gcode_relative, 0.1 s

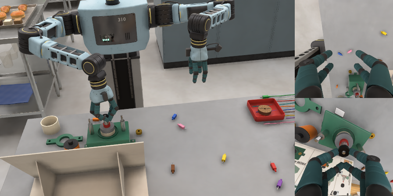R 535 -52 157, 16 8 -98, -43 90 0, 19, tips 18 -18 130, 19 18 131, -19 5 126, -19 -5 126. L 413 326 236, 0 0 -100, 100 0 0, 54, tips 19 35 131, 19 -35 131, -19 -35 131, -19 34 131. Base. Camera 1477 75 885, -82 3 -57, 8 99 -6

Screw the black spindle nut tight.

T1 G91 G1 X0.0 Y0.0 Z0.0 A0.0 B0.0 C0.0 S12.1
T1 M100 (thumb) 0.0 -9.1 3.0
T1 M100 (index) 0.0 14.1 6.0
T1 M100 (middle) 0.0 8.6 4.1
T1 M100 (ring) 0.0 -8.6 4.1
T2 G91 G1 X0.0 Y0.0 Z0.0 A0.0 B0.0 C0.0 S54.4
